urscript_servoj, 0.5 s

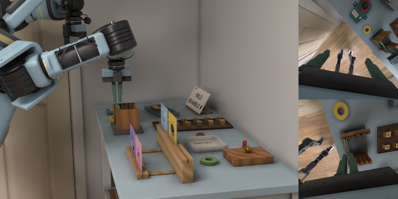R joints -32 142 65 104 109 -77 1, 509 -188 927, 0 0 -100, 85 -52 0, 8. L joints 151 19 -91 88 -62 99 -109, 481 53 1091, 0 0 -100, 0 -100 0, 110. Torso joints 346. Base. Camera -550 -1553 1317, 65 72 -22, 74 -67 -2
servoj([-0.5567, 2.4840, 1.1265, 1.8144, 1.8984, -1.3491, 0.0194]) # right
rq_move(236) # right
servoj([2.6292, 0.3244, -1.5885, 1.5311, -1.0876, 1.7304, -1.8996]) # left
rq_move(0) # left
set_torso([0.346])
set_base([0.000, 0.000, 0.0000])

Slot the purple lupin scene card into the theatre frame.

servoj([-0.4482, 2.2483, 1.1282, 1.9643, 1.9032, -1.4589, -0.0443]) # right
rq_move(204) # right
servoj([2.6292, 0.3254, -1.5884, 1.5316, -1.0876, 1.7303, -1.8999]) # left
set_base([0.000, 0.000, 0.0001])
